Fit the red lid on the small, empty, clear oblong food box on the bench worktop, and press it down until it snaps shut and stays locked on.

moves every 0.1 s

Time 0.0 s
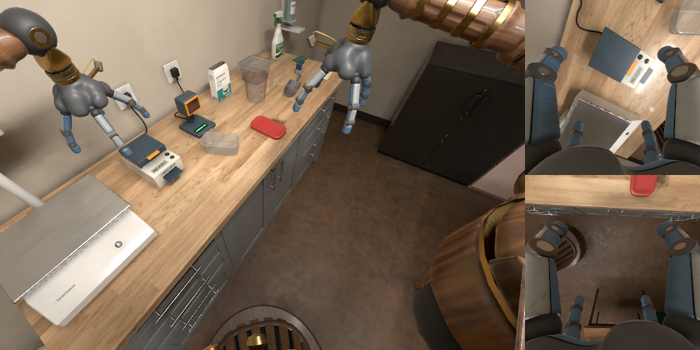C551 R548592394491599505597508525195t500390679i609500679m500609679r391500679e636542327 L379609382501599512576491565195t500610679i610500679m500390679r390500679e336549278

R500499499t500501500i498500500m500498500r502500500 L500499499
Rt500505501i492500502m500492502r508500502
Rt500509502i482500505m500488503r518500505
Rt500509503i482500505m500488503r518500505
Rt500508502i482500504m500490502r518500504
Rt500507501i482500503m500492501r518500503
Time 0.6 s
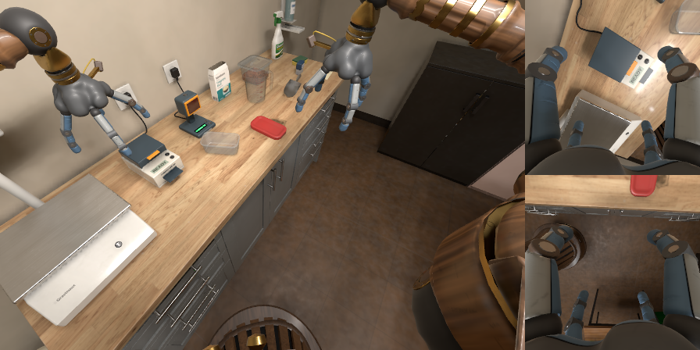C551 R548592395491599505597508525176t500401682i590500684m500596682r410500684e636542327 L379609382501599512576491565195t500610679i610500679m500390679r390500679e337549278

Ri482500502m500494500r518500502
Rt500506500i482500501m500494500r518500501
Rt500507500i482500500m500494500r518500500
Rt500507499i482500499m500494499r518500499
Rt500508499i482500498m500495499r518500498
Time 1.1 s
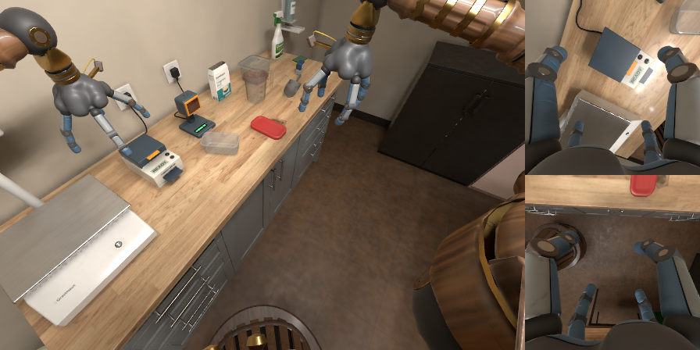C551 R548592395491599505597508525155t500411682i564500686m500586682r436500686e636542327 L379608382501599512576491565195t500610679i610500679m500390679r390500679e337549278

Rt500510499i482500498m500495499r518500498
Rt500512498i482500497m500494499r518500497
Rt500511498i483500496m500494499r517500496
Ri485500496m500494499r516500496
R500499498i490500496m500494498r514500496
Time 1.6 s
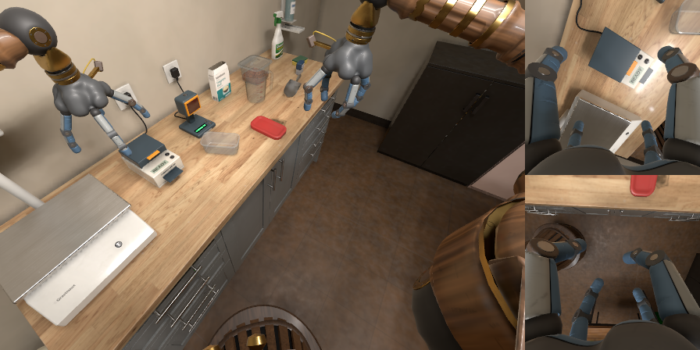C551 R548592395491599505597508525131t500427679i538500681m500578680r463500681e636542327 L379608382501599512576491565195t500610679i610500679m500390679r390500679e337549278

R500499497i495500498m500495499r512500497
Ri498500499m500496499r512500497
Rr512500497
Rr512500497
Rr512500496
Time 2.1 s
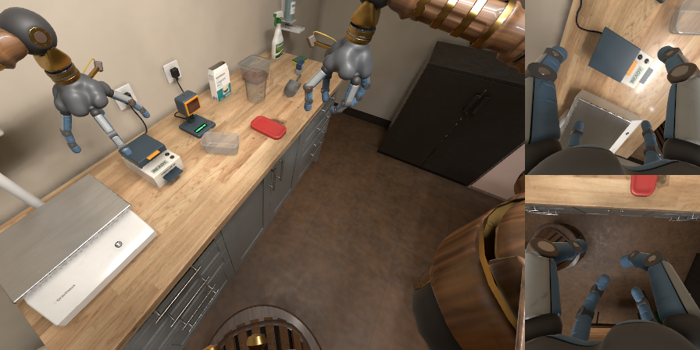C551 R548592394491599505597508525125t500427679i533500679m500572679r481500676e636542327 L379608382501599512576491565195t500610679i610500679m500390679r390500679e337549278

R499500501r507500497
R493506510502497501500r507500496
R485513520504494502500r507500496
R480518528505492503500
R477521533507491503500r506500498
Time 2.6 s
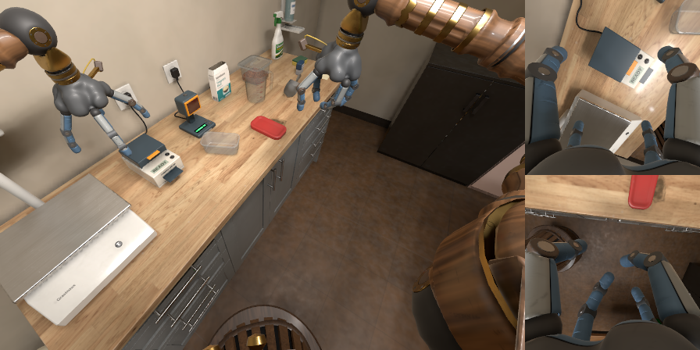C551 R542598403487599509594509533125t500427679i533500679m500572679r492500671e632547332 L379608382501599512576491565195t500610679i610500679m500390679r390500679e337549278

R475523535509489504500r506500498
R475523535510487505500r506500497
R476524535510486505500r507500496
R476526535511485505500r507500496
R476527535511485505500r506500497
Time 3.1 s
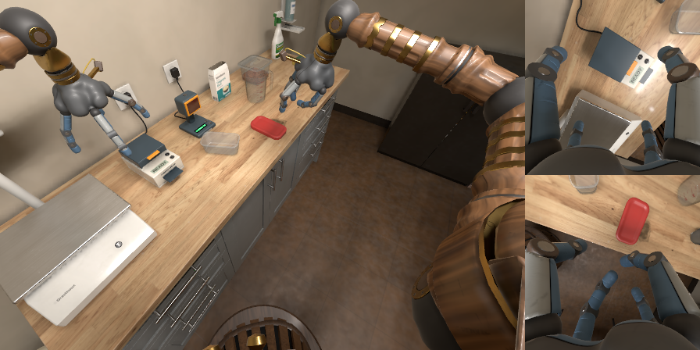C551 R528612423476595520582509557125t500427679i533500679m500572679r501500667e623560341 L379608382501599512576491565195t500610679i610500679m500390679r390500679e337549278

R477528534511486506500r506500496
R478530533511486506500r506500496
R479531532510487505500r504500497
R480531529509488505500
R483530525508490504500
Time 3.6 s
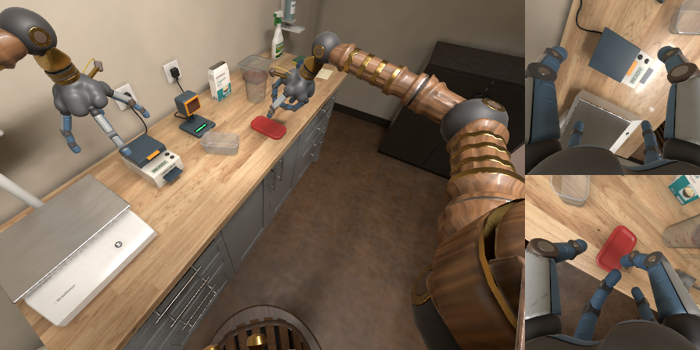C551 R515629442460588526563505578125t500427679i533500679m500572679r508500663e614576346 L379609382501599512576491565195t500610679i610500679m500390679r390500679e337549278

R487527520507493503500
R490522515506495502500
R494516510504496502500
R496510506
R498504502
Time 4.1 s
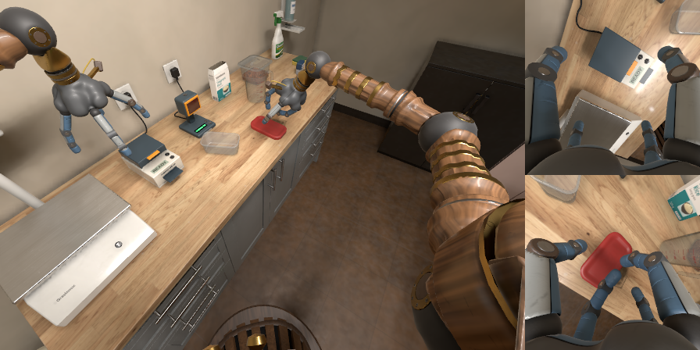C551 R509640450454584529554501584125t500427679i533500679m500572679r508500663e608585348 L379608382501599512576491565195t500610679i610500679m500390679r390500679e337549277

R500500500501500500500
hold
hold
hold
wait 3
R498511502
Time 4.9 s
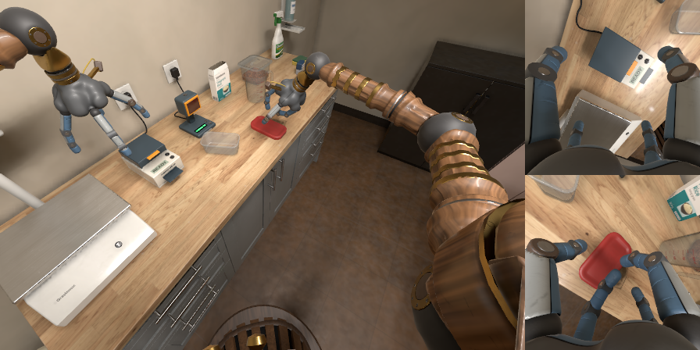C551 R509641451454584529554500584125t500427679i533500679m500572679r508500663e608585348 L379609382501599512576491565195t500610679i610500679m500390679r390500679e337549278

R494524506
R492533508500500501500
R492535507
R495533505
R497527503 L501499498
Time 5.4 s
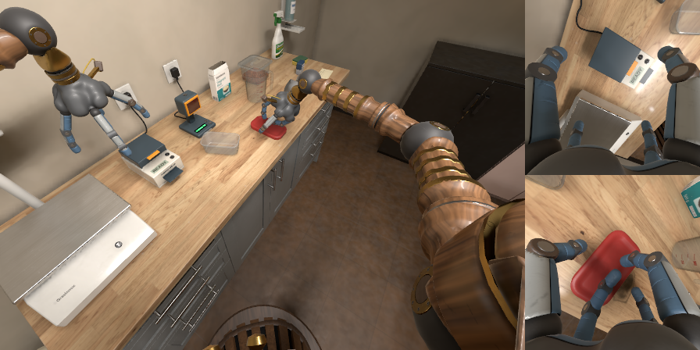C551 R505658455454584529554501584125t500427679i533500679m500572679r508500663e600593350 L379609382501599512576491565195t500610679i610500679m500390679r390500679e337549277

R499520500
R500513499
R501506499
R501502498
Rm499500500r498500502
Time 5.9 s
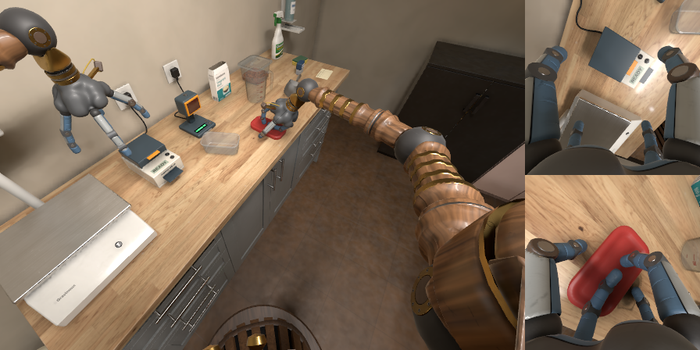C551 R505664456454584530554501584125t500427679i533500679m501572679r510500661e599596350 L379609382501599512576491565195t500610679i610500679m500390679r390500679e337549278

Rr496500504
Rt500514500m499491500r495500505
Rm499492500r494500505
Rt500513500r493500505
Rm499496500r493500505
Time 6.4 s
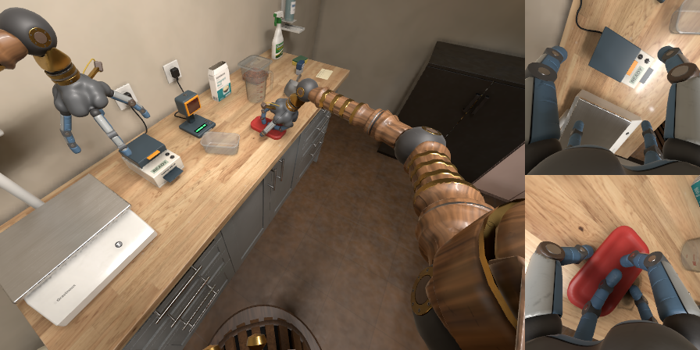C551 R505664456454584530554500584104t500441679i533500679m500565679r509500662e599596350 L379609382501599512576491565195t500610679i610500679m500390679r390500679e337549278

Rm499497500
Rm499496500
Rt500502499m499496500r494499504
Rt500503499m499495500
Rt500504498r494498504
Rt500505498m499496500r494498504
Rm499496500
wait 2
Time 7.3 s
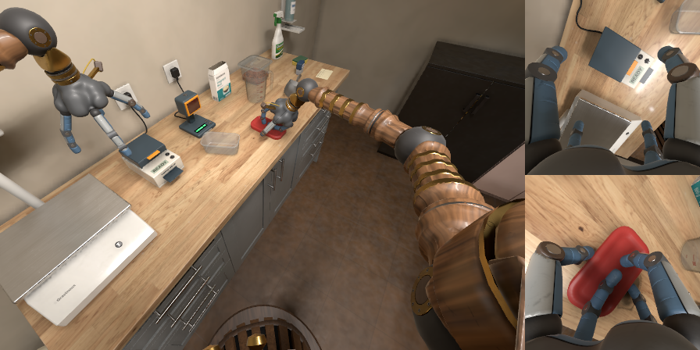C551 R505664456454584530554500584095t500443678i533500679m500558679r509500662e599596350 L379609382501599512576491565195t500610679i610500679m500390679r390500679e337549278

R496490497e495500502
R491478494
R485467492499497500500t500499502m500497500r502500499
R479462489498494499500t500498503r505502497
R469465485497491499500t500498503
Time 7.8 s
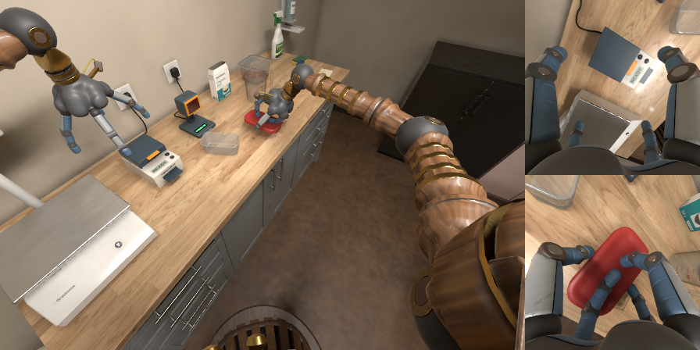C551 R496650451453585525549502587096t500442680i532500679m498557679r508500663e597590352 L379609382501599512576491565195t500610679i610500679m500390679r390500679e337549277

R462472482496489499500m500496499
R457481480496488498500t500501499m499496499r500499500
R454487479496487498500t500502497m499495499
R454493479495486498500
R455495479496487498500
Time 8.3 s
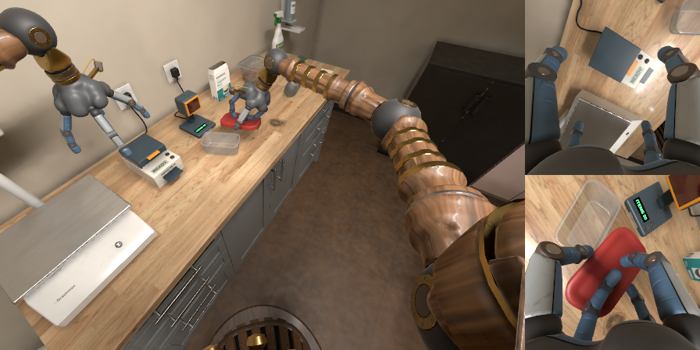C551 R472642440453588506526508596095t500441679i532500679m497555679r509500662e581583359 L379609382501599512576491565195t500610679i610500679m500390679r390500679e337549277

R457496479496489499500
R462497481497490499500
R470498485498492499500
R476498488498495499500
R483498491499497500500
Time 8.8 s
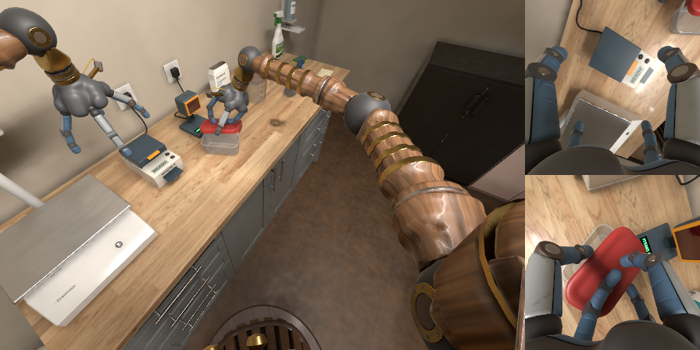C551 R453641431455589494512512599095t500441678i532500679m497555679r509500662e563580363 L380609382501599512576491565195t500610679i610500679m500390679r390500679e337549277

R490498493500498500500
R496499496
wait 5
R502499499
hold
hold
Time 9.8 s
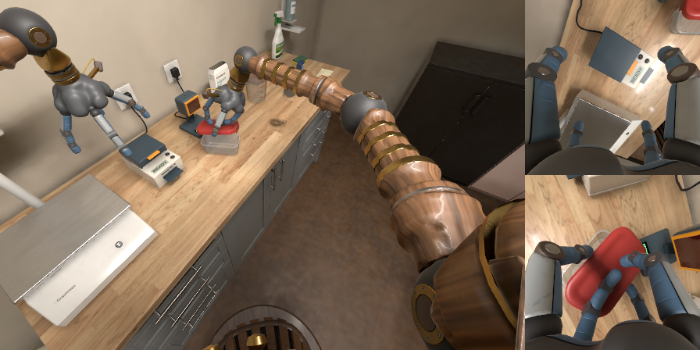C551 R451641430455589494511512599095t500441678i532500679m497555679r509500662e561580363 L380609382501599512576491565195t500610679i610500679m500390679r390500679e337549277

hold
R503504493502498503500
R504510488504497505500
R504512488503498504500
R503511488
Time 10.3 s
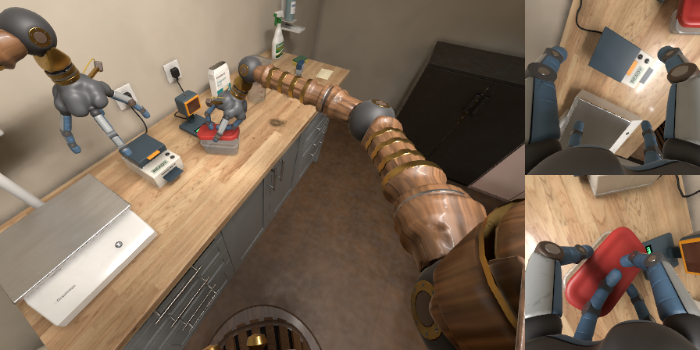C551 R452646426451587496507509599095t500441678i532500679m497555679r509500662e567585361 L380609382501599512576491565195t500610679i610500679m500390679r390500679e337549277

R502509491
R502508495
R503504495
R504501495
R505499495
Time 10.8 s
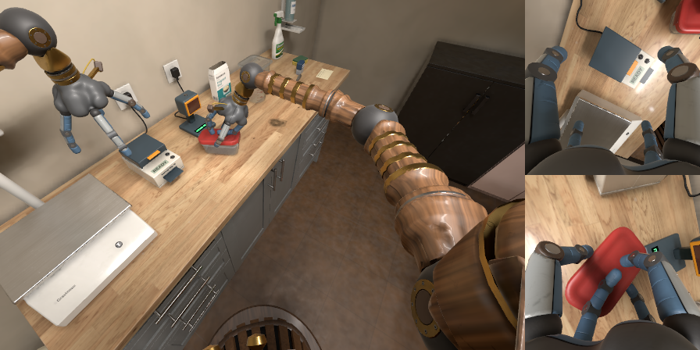C551 R453649423451587496507509599095t500441678i532500679m497555679r509500662e570587361 L380609382501599512576491565195t500610679i610500679m500390679r390500679e337549277

R505499494
R505500495501500501500
R504501496503500501500t500503500r499500500
R503502496505500502500t500505500
R502503496506500503500t500507501
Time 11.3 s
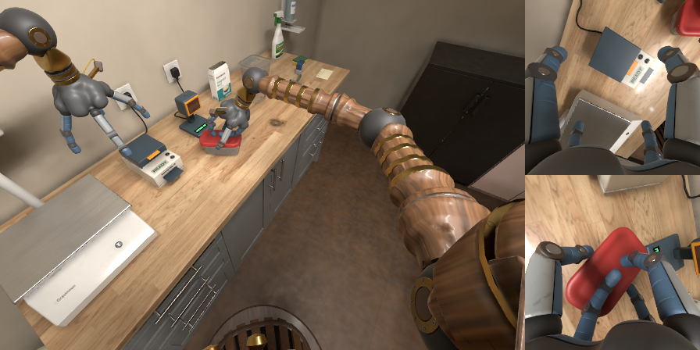C551 R454650421449586501507504600094t500442679i532500679m497555679r509500662e575589359 L379609382501599512576491565195t500610679i610500679m500390679r390500679e337549277

R503504497507500503500t500508500e509513495
R502504497506500502500t500509499
R502501497503500501500
R501499498
hold
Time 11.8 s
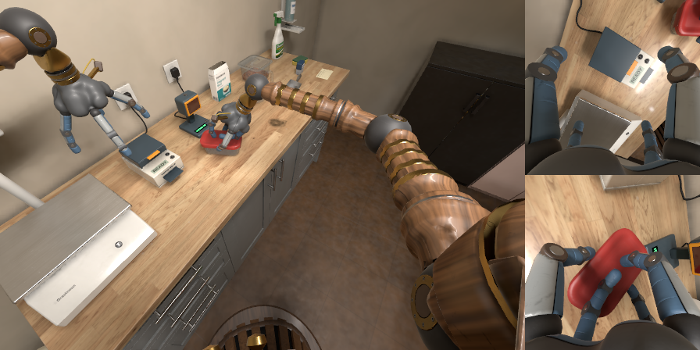C551 R455651421447584506507497600093t500445680i532500679m497558679r509500662e579592358 L379609382501599512576491565195t500610679i610500679m500390679r390500679e337549278

hold
R501504499
R501508499
R502510499t500496499r499500501
R501513499t500494499r497500504
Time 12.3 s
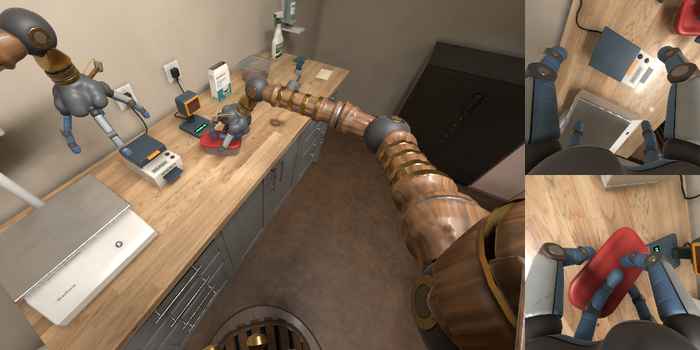C551 R455653422446584507507497600095t500443679i533500679m499558679r513499658e579593358 L379609382501599513576491565195t500610679i610500679m500390679r390500679e337549278

R500513499t500493498r494501505
R500512498t500496499r492502507
Rt500501500r492504507
R499510498t500504501r492505507
R499505498 L501499500
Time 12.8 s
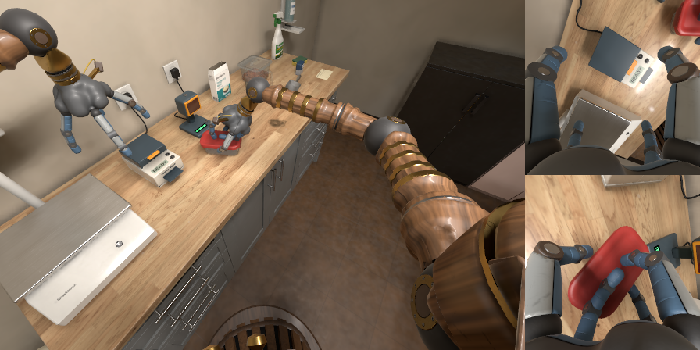C551 R455653422446584507507497600096t500441678i534499679m499557679r514499658e579594358 L379609382501599512575491565195t500610679i610500679m500390679r390500679e337549279

R499500498
R499495498r493500506
R500492498r492499506
R501492498t500501500r492497506
R501493498t500503500r493498506
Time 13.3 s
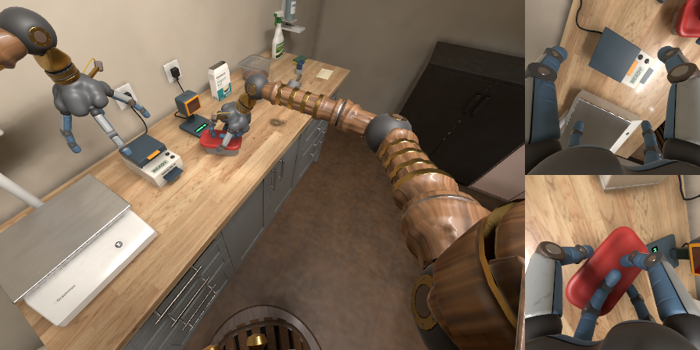C551 R455651421447584506507497600095t500441679i533500679m497555679r507499664e580592358 L380609382501599512576491565195t500610679i610500679m500390679r390500679e337549278

Rt500505499 L501499498
Rt500507499r497500502
hold
R502499500501500501500
hold
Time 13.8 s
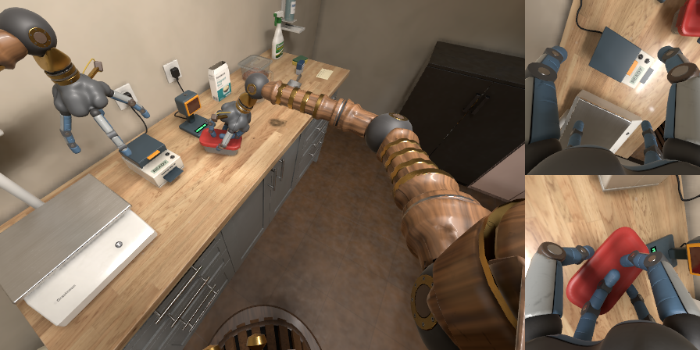C551 R455650421446584507507496600094t500443679i533500679m496556679r506500665e580592358 L379609382501599512576491565195t500610679i610500679m500390679r390500679e337549277

L502498499
hold
R501501499
R501504499
R501505499
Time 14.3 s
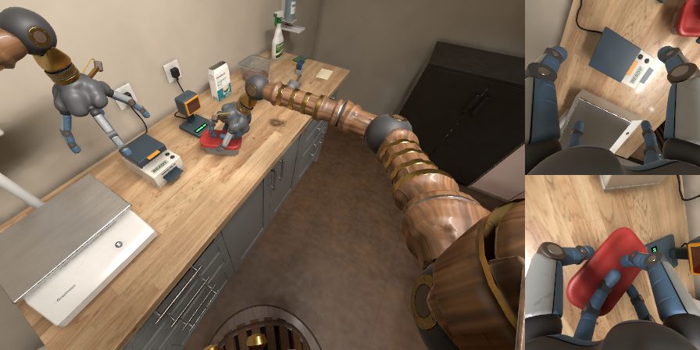C551 R455652421446584507507496600094t500443679i533500679m496556679r507500664e580592358 L379609382501599512576491565195t500610679i610500679m500390679r390500679e337549278

R501504499t500500499r504500497
Rr505500496
Rr505501496
Rt500502499
Rt500504500r499500501
R501500498t500501500i503500500m500502500r497500502
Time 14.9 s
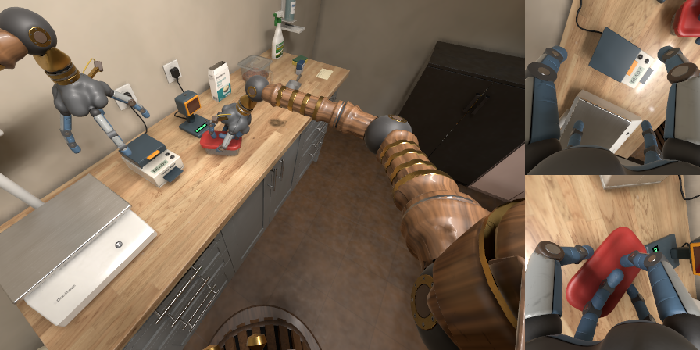C551 R455652421446584507507496600094t500442678i533500679m497556679r512501660e580593357 L379609382501599512576491565195t500610679i610500679m500390679r390500679e337549278

Rt500485500i504500499m500510501
Rt500484501m500510501r498500502
Rt500485500i504500499m500510501r496499503
Rt500495500i505500500m500508500r494498505
Rt500501499i505500500m500506499r492498506
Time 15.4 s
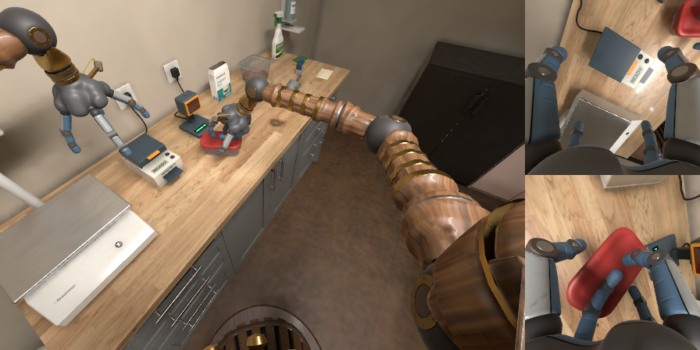C551 R455652421446584507507496600122t500426679i538500678m497567680r510500661e580593357 L379609382501599512576491565195t500610679i610500679m500390679r390500679e337549278

Ri506500500r492498506
Rt500503500i506500500m500501499r492498506
Ri507500501
Ri507500501
Ri507500501
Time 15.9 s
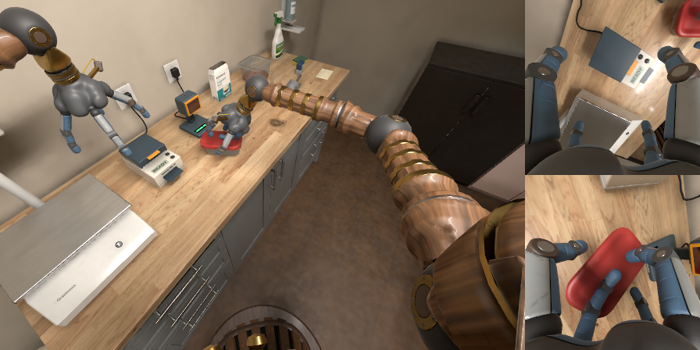C551 R455652421446584507507496600122t500429679i547500678m497570679r509500662e580593358 L379609382501599512576491565195t500610679i610500679m500390679r390500679e337549278

Ri507500500r494499505
Ri507500500
Ri507500500r494500505
R502493499i507500500
R503480499r494501504
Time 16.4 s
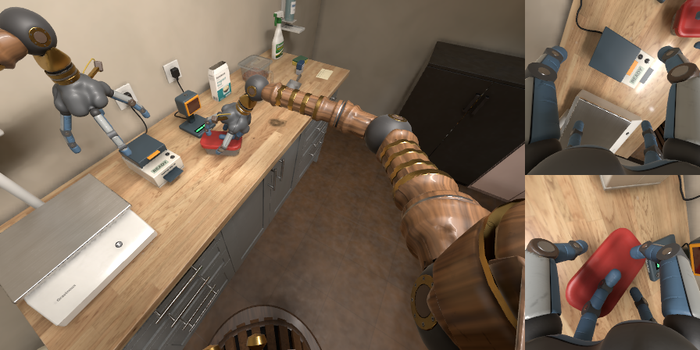C551 R455651421446584507507496600122t500429679i557500679m497570679r506500665e580592358 L379609382501599512576491565195t500610679i610500679m500390679r390500679e337549278

R505467499500500500500r499501500
R509460498t500499500m501501500r504500497
R513457497m502502500r505500496
R517456497
R518460497
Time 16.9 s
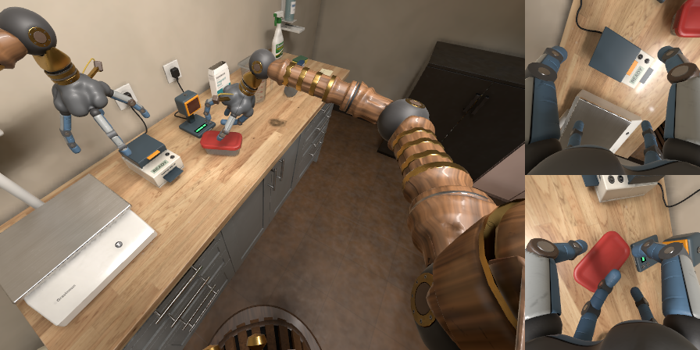C551 R460630420447584507507496600123t500428679i560500679m499571679r508500663e586581359 L379609382501599512576491565195t500610679i610500679m500390679r390500679e337549277

R518465497m501501500
R514472497
R511479498
R507487499
R503494499
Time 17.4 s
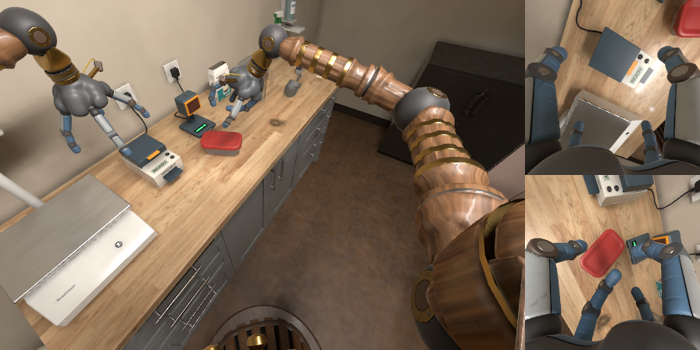C551 R467616419447584507507496600124t500428679i560500679m500572679r508500663e591574358 L379609382501599512576491565195t500610679i610500679m500390679r390500679e337549278

hold
hold
hold
hold
hold
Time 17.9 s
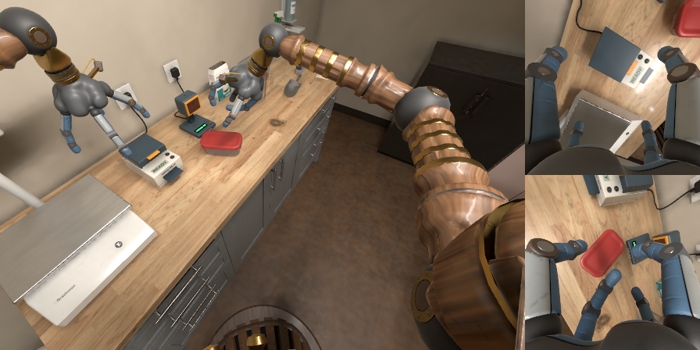C551 R467616419447584507507496600124t500428679i560500679m500572679r508500663e591574358 L379609382501599512576491565195t500610679i610500679m500390679r390500679e337549278

hold
hold
hold
hold
hold
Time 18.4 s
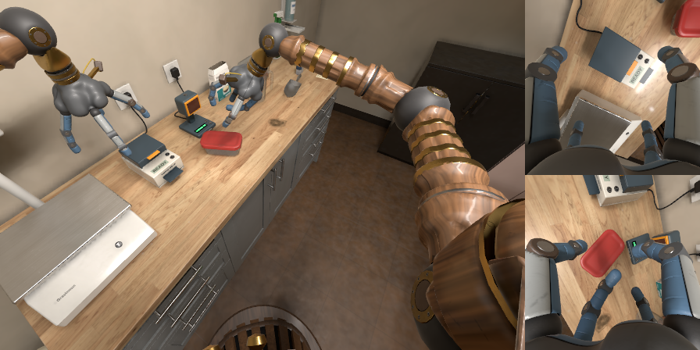C551 R467616419447584507507496600124t500428679i560500679m500572679r508500663e591574358 L379609382501599512576491565195t500610679i610500679m500390679r390500679e337549278

done
